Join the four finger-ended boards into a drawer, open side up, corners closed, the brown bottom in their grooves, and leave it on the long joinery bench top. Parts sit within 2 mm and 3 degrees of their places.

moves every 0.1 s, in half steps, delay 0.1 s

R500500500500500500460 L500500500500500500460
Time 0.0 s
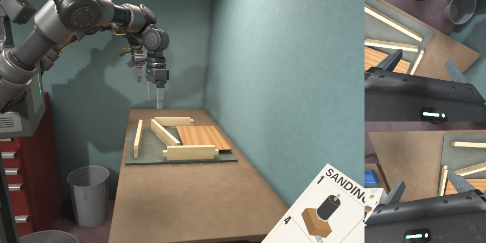C519 R479557462500600500464500593110e431483420 L441558589500600500464500593110e376485591

R496510510500484500460 L494510504500516500460
R491524526498458502460 L488526509500542500460
R488534537498440504460 L483534515500560500500
R486538541498436504460 L481538519500564500460
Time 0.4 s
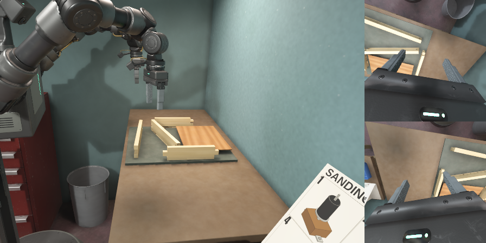C519 R478560464500600500451500587087e432483421 L439560590500600500478500598096e375486593

R486538539498436502467 L481538517500564500460
R486538535498436502500e515516527 L479536515500564500473e488516535
R488536535498436502500 L479536513500564500500e492524540
R488536537498436502500e514518531 L481536515500564500500e490520534
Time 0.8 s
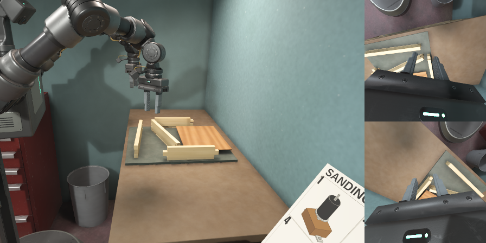C519 R475569474498600497413500549040e435486428 L435570594500600500532500595040e372488600

R488538539496438500500e516522531 L483536517500564500500e490520532
R488538539496438500500e514520533 L481538515500564500500e492522532
R488536537496436500500e514522533 L481538513500564500500e492526532
R488536537498436500500 L481536515500564500500e493526530
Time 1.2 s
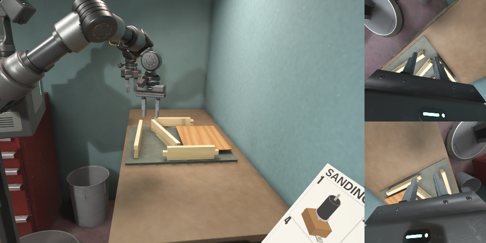C519 R472577482500600493400500504040e438490435 L431578597500600500572500569040e370493607

R488538537498436500500 L481536515500564500500
R490538538496436500500e508520534 L479536515500564500500e491522526
R490538538496436498500e512524533 L479536515500564500500e491526528
R490538540498436498500 L481538515500564500500e491524526
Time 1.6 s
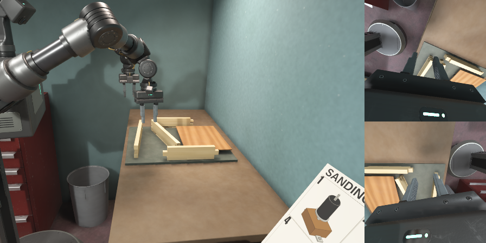C519 R470586490504600491410500457040e440494442 L427586601500600500596500528040e368498613

R488538539498436498500 L481538515500564500500e493530528
R488536539498436498500e509526526 L481536515500564500500e491528526
R488536539498436496500 L481536515500566500500e491530526
R490538540498436496500 L481538515500564500500e491532526
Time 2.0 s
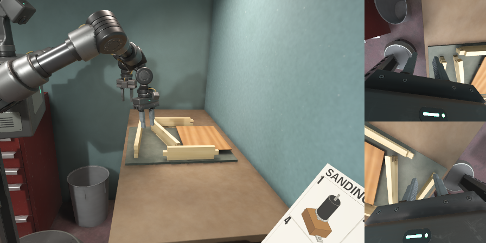C519 R467594499509599493441500419040e441499449 L423594604500600500598500480040e366504619

R490538540498436496500 L481536515500564500500
R488538541500436498500 L481536515500564500500e489526521
R488536539500436498500e507526520 L481536515500564500500e489530521
R490536540500436496500e511534517 L481538515500564500500
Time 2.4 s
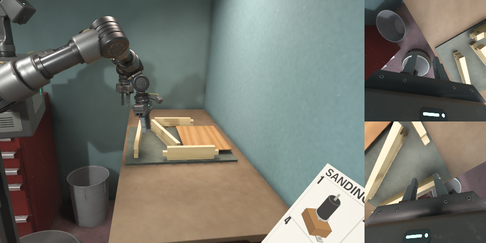C519 R465601507514599497479500402040e442502456 L419601607500600500581500441040e364510624

R490536542500436496500 L481538513500564500500e489528519
R488538541502436496500 L481536513500564500500e489534521
R491528530502452496500 L485526511500548500500
R495512514 L494512506500522500500
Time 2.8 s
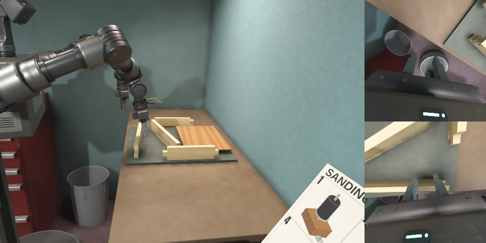C519 R463610517516599505531500405040e443508460 L415610610500600500540500409040e362516628

R500500502500496500500
L500498498
R500500498
hold
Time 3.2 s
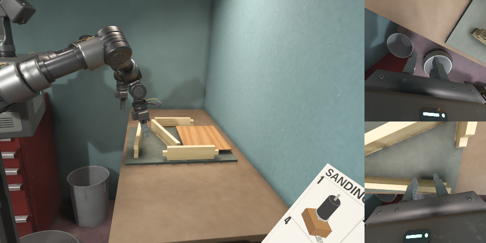C519 R463611518516599506536500407040e443509461 L414611611500600500535500407040e361517629

B501500500
B510500496
B525500491
L506502500500500500500 B539499486
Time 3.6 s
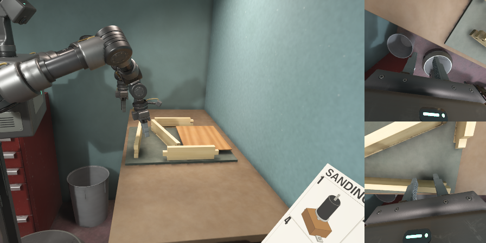C519 R463610518516598506535500406040e445509461 L415610611500600500535500406040e363517630

B548499482
B552499482
B548499484
B538500486
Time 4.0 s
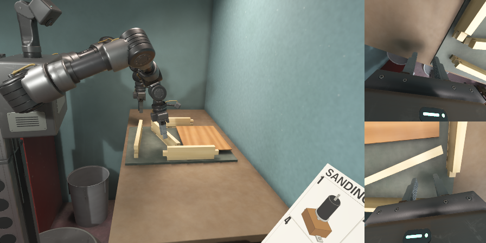C519 R485611517516599505531500405040e462509462 L442611613500600500531500405040e389517634

L494496498 B523500492
B511500494
B512500484
L494496498 B523499469
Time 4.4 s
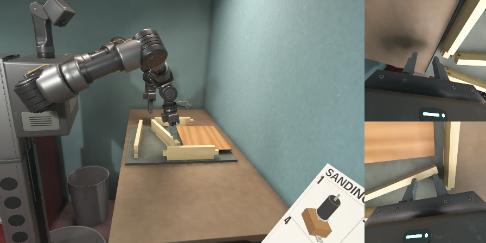C519 R497611516516599504527500404040e472509462 L457611613500600500527500404040e404517636

R508504496 L508502496 B533499458
R516510495 B534499460
B523499472
R492494502
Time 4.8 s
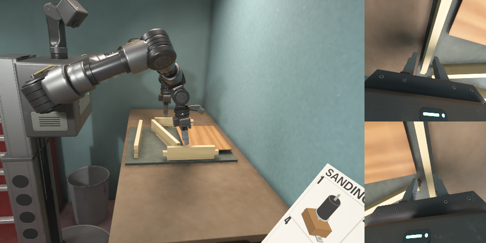C519 R513612501516599503516500401040e480509451 L485612603499600500516500401040e431517632

R476486505 L474490503
hold
hold
L492494496
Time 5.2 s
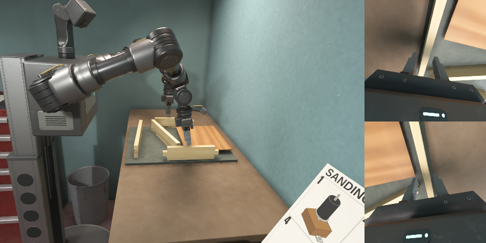C519 R513611502517599502515500401040e480507449 L485611603499600500515500401040e434516633

hold
hold
hold
hold
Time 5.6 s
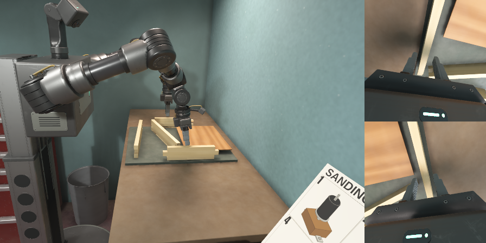C519 R512612501516599502515500401040e481509450 L485611602499600500515500401040e436517632

hold
R490494496
L502500498
hold
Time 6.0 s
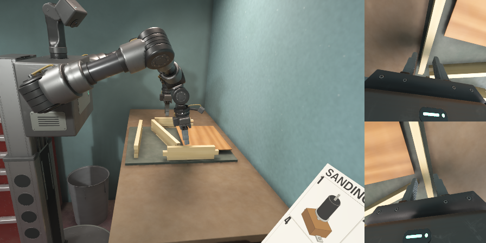C519 R511610501517598503515500401040e481509450 L483610602500600500515500401040e436517632

hold
hold
R498530498 L498532498
R502566496 L502566496e520552501
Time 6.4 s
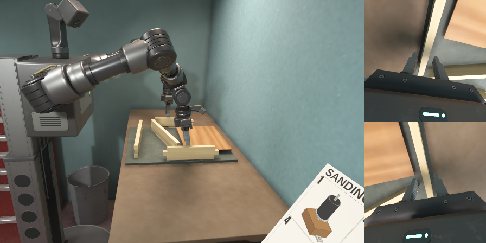C519 R512611501517598503515500401040e481509450 L484611602500600500515500401040e436517631

R506578498e522566501 L506578496e518562505
R506564502e520560497 L506564500e512548503
R500534500 L500534500
R496508498 L496508498
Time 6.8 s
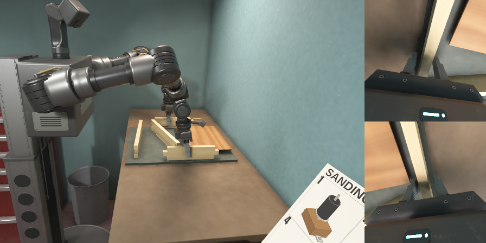C519 R513626501516599502515500401040e485521450 L486626602499600500515500401040e440528632

L494498498
R498498500500500500460 L498498500500500500460
hold
hold
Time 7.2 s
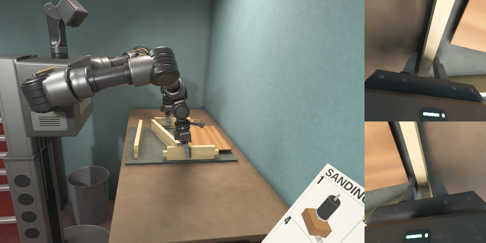C519 R512626501517599502515500401039e485523450 L485626602500600500515500401040e440529632

hold
hold
hold
hold
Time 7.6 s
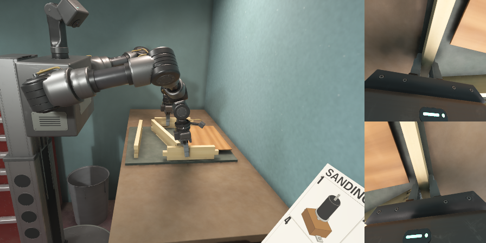C519 R512626501517599502515500401019e485523450 L485627602500600500515500401019e440529632

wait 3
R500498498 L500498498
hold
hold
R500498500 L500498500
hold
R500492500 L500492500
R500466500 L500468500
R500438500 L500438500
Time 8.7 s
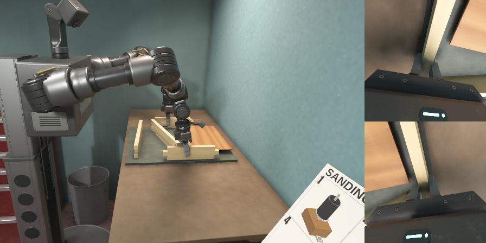C519 R512626501517599502515500401019e485522450 L485626602500600500515500401019e440529632

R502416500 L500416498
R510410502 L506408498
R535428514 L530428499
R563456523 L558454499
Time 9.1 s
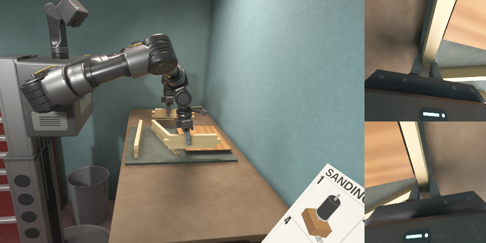C519 R514610501517599503515500401019e482512448 L486610602500600500515500401019e437520632

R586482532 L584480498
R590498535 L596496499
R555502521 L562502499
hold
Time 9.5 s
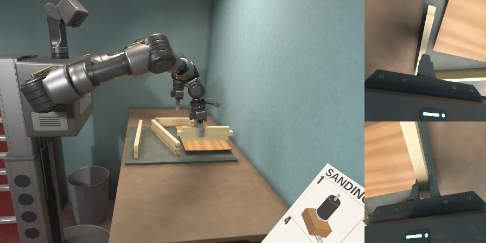C519 R530604507516599502515500401019e481514459 L502604601499600499515500401000e446518621

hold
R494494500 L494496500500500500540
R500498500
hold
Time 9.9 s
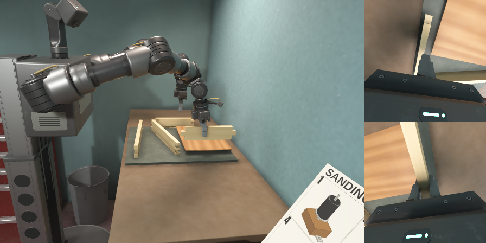C519 R531604508517599502515500401019e481515461 L504603601499600500515500401000e448518619

hold
hold
hold
R500498500
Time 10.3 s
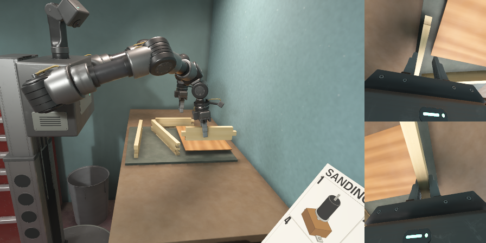C519 R532604508517599502515500401019e481515461 L505604601499600500515500401038e448518618

R514500505 L486504499
R529500511 L468512500
R523498511 L448520501500500498500
L436522501
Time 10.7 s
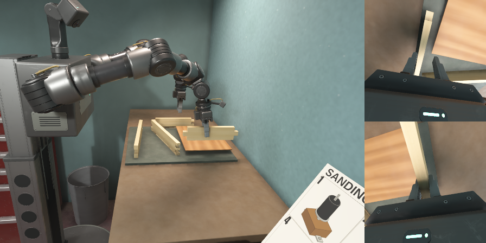C519 R535604509516599502515500401019e481517464 L501605601499600500515500401040e446518621

R500496502 L436520501
L444518499
L466514498
L488506499
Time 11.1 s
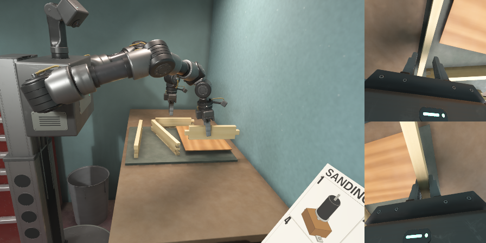C519 R536604510517599502515500401019e480518465 L488610602500600500515500401040e438521631

hold
hold
hold
hold
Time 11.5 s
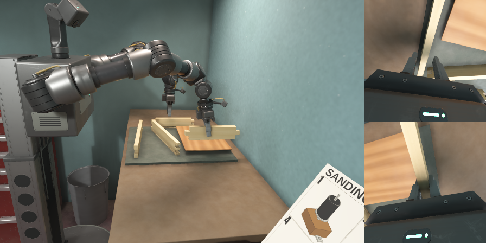C519 R536604510517599502515500401019e480518465 L487610602500600500515500401040e437521632

L498500500
R500500500
hold
hold
L498536500
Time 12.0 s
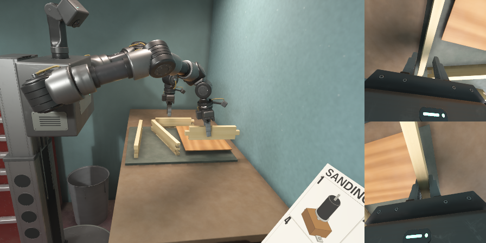C519 R536604510517599502515500401019e480518465 L486610602500600500515500401040e437521632

L498570500502498500500
R500500500 L500574500
L500560500e512530497
L500534500
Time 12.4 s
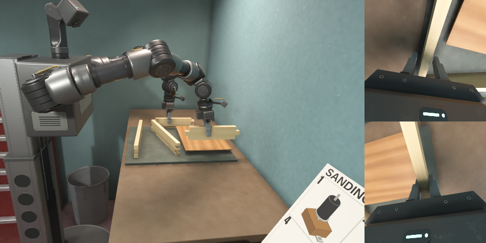C519 R536604510517599502515500401019e480518465 L486622602499600500516501401040e440528632

hold
hold
L498498500500500498460
L500500500
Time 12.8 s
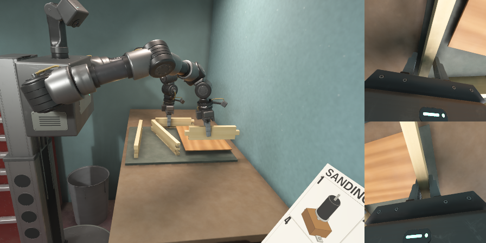C519 R536604509517599502515500401019e481518465 L486626602500600501516501401040e441530631

hold
hold
hold
hold
R498526500 L498470500
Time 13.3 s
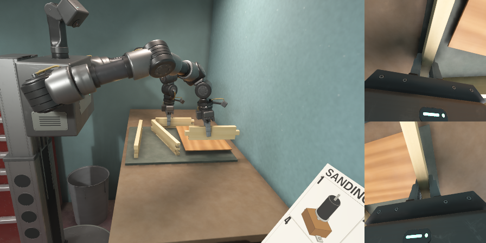C519 R536604510517599502515500401019e481518465 L486626602500600501516501401019e440530632

R498552500e514544497 L500438500
R498562500e516556495 L502416498
R500552498 L506412498
R500530498 L528428499
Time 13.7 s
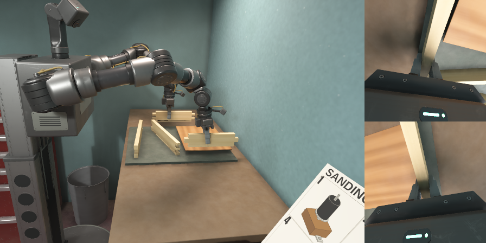C519 R536613510517599502515500401019e483525465 L486615602501600500516500401019e438524632

L552452499
L578476498
R500500500 L596492499500502500500
L602500497
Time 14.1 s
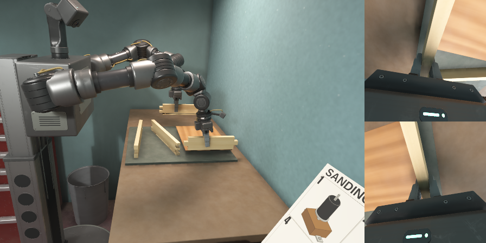C519 R536617510517599502515500401019e483528465 L499604601500600500516500401019e443518625

L594506499
L570524499
L544544500
L520556501
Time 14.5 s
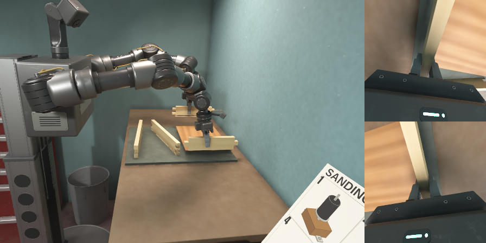C519 R536617509517599502515500401019e483528465 L517608601499600500515500401019e456523608

L506556502
L500536502
hold
L498498498
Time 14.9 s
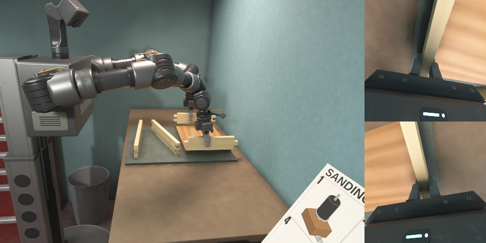C519 R536617510517599502515500401019e483528465 L519617601500600500515500401019e459530605

hold
R500500500 L500500498
R500512502 L500512496
R500522504 L500522492500498498500
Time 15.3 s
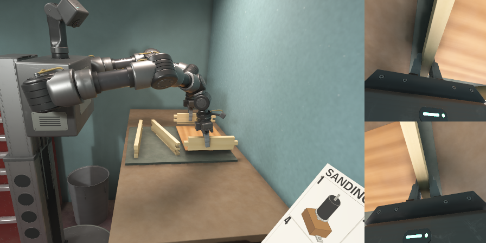C519 R536618510517599502515500401019e483528465 L519617601500600500515500401019e459530605

R500522506500498500500 L500522490
R498516508 L500516492
R496508508 L498508494
R498502506 L498502494
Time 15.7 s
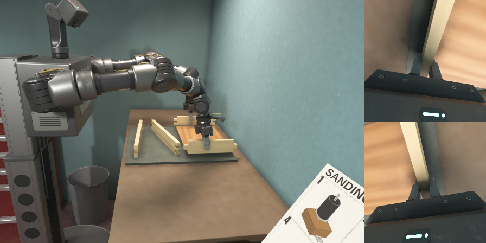C519 R536622511516599502516500401019e483532466 L519622599501600500516500401019e460533605

R498498506 L500498494
R498498506 L500498492
R498500506 L500498492
R498500508 L500498492
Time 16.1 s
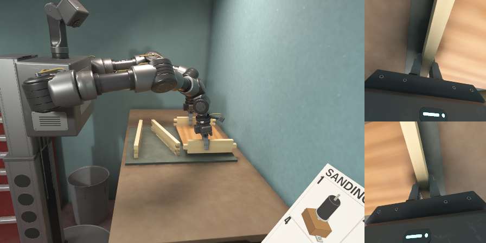C519 R535622512516599502516500401019e483532468 L519622598501600501516500401019e460534605

R498500506 L500500494
R498500506 L500500494
R500500504 L500500494
R500500504 L500500492
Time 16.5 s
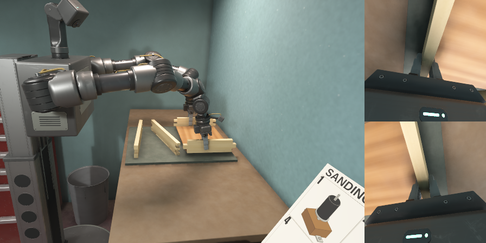C519 R535623514517599502516500401019e483533469 L519622597501600501516500401019e460534604

R498500506502500500500 L500500490
R498500508
L502500490
hold
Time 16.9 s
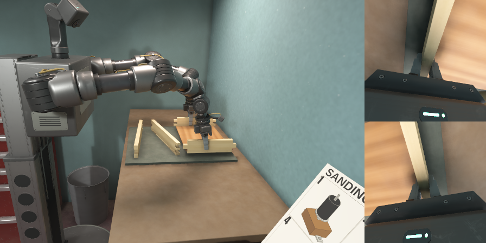C519 R535623514517599502516499401019e482533470 L519623597501600502516502401019e460534604

hold
R498480508 L500480490e496480502
R498456508 L500456490
R498430508 L501430488
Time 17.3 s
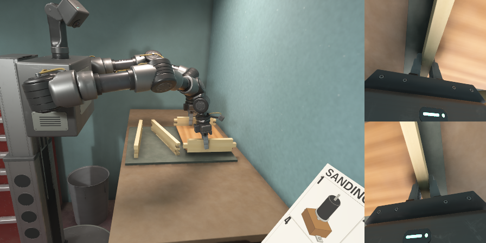C519 R535622514517599501516499401019e482532470 L519622597500600502516502401019e460532603

R492418502 L497418484
R485428481 L490428463
R478452457 L481452439
R471474434 L474474417
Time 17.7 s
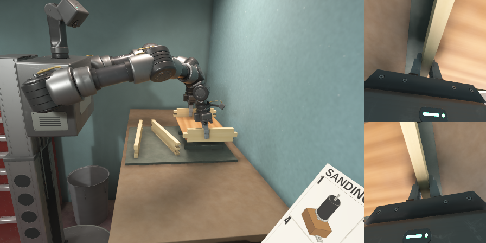C519 R534607510517599501516498401019e482522466 L518606593500600502517502401019e459523603

R466490420 L471488402
R460496414 L467494396e499478486
R460496414 L465496396e501476478
R460494416 L463496398
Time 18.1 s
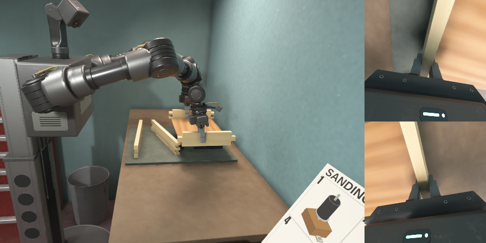C519 R527605491517599502516499401019e484516444 L511605574500600502517502401019e458519601

R460496416e489482403 L465496398
R460496414 L467496398
R460496414 L465496398
R460496414 L465496396494502498500e508482452
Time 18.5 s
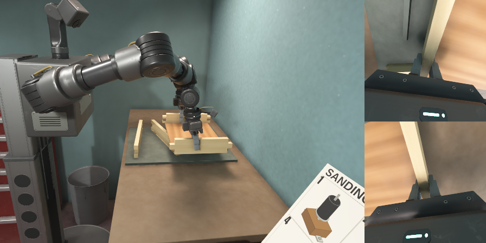C519 R520605474517599501516499401019e482512423 L505604557500600502517502401019e460517594

R462496414 L465498396e509480444
R460496416 L465496398e511490442
R462496416 L465496398
R462498416 L465496398
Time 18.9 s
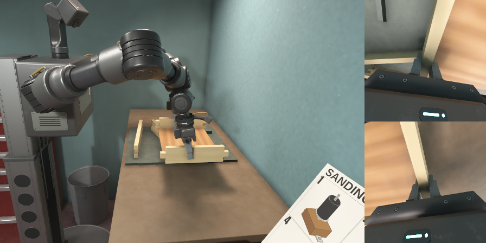C519 R512605451517599501516499401019e476511403 L496604535500600502516502401019e462514583

R462496414504502500500 L465498396496502498500
R460496414 L465496396
R460496414e440524409 L463496396
R460498414e438534413 L463496396
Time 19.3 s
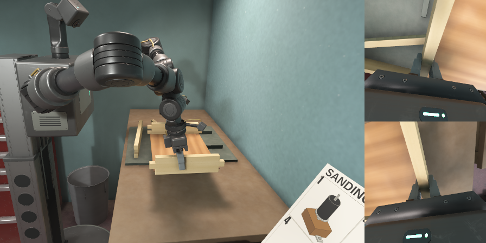C519 R505605434517598501515499401019e466513383 L490605517501600502516502401019e464515568

R462498416 L465498398
R464502416 L465502400
R464508418 L465508400
R466526426 L469526408
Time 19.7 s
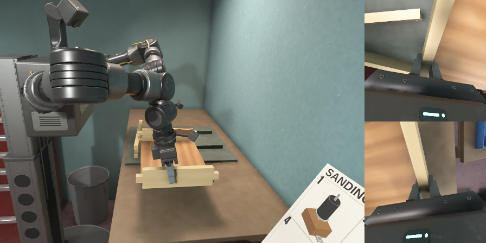C519 R497605412517598502515499401019e452520365 L481605495501600502516502401019e464516551

R471548438 L474546421
R482570465 L485570447
R493582490 L493584472
R496576506e508546498 L499578488
